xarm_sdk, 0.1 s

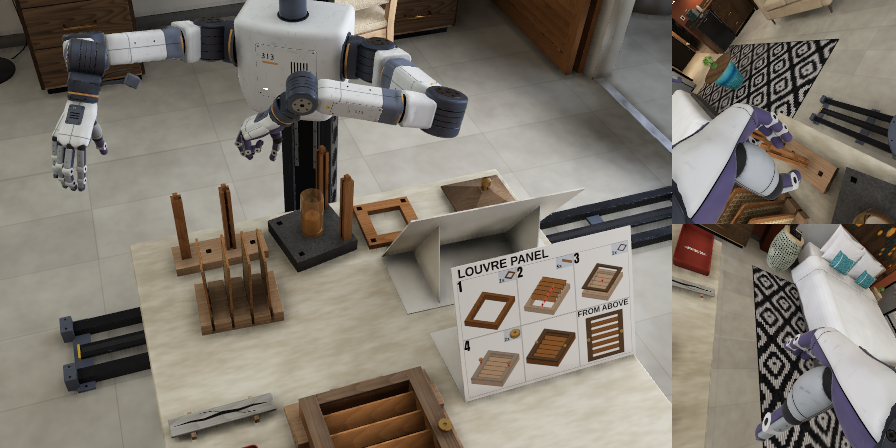R 668 -272 1132, 0 0 -100, 100 0 0, 96, tips 15 -12 123, 21 106 124, 4 106 125, -13 107 122, -28 104 102. L 435 21 1040, 0 0 -100, 2 100 0, 37, tips 15 -21 124, 24 -73 126, 6 -73 125, -10 -40 66, -21 -39 59. Base. Camera 1735 462 2125, -71 -14 -69, -21 98 2
right.set_servo_cartesian([668.0, -272.4, 1131.7, -180.0, 0.0, 90.0])
right.set_gripper_position(850)
right.move_thumb(15.0, -12.1, 123.1)
right.move_index(21.1, 105.7, 124.2)
right.move_middle(4.0, 106.3, 125.3)
right.move_ring(-12.5, 106.7, 121.6)
right.move_little(-28.1, 104.4, 102.2)
left.set_servo_cartesian([434.6, 21.2, 1040.1, 180.0, -0.3, 179.1])
left.set_gripper_position(328)
left.move_thumb(14.6, -21.1, 124.3)
left.move_index(23.9, -73.3, 125.6)
left.move_middle(6.2, -72.9, 125.3)
left.move_ring(-10.2, -40.0, 66.3)
left.move_little(-21.2, -38.9, 59.4)
base.move(0.0, 0.0, 0.0)

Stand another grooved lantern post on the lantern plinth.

right.set_servo_cartesian([667.8, -272.5, 1131.6, -180.0, 0.0, 90.0])
right.move_thumb(14.9, -12.0, 123.1)
left.set_servo_cartesian([457.9, -2.8, 1038.5, 180.0, 0.0, 189.0])
left.set_gripper_position(341)
left.move_thumb(14.6, -20.9, 124.3)
left.move_index(23.8, -73.5, 125.6)
left.move_middle(6.2, -73.4, 125.3)
left.move_ring(-10.2, -40.1, 66.5)
left.move_little(-21.0, -39.5, 58.7)
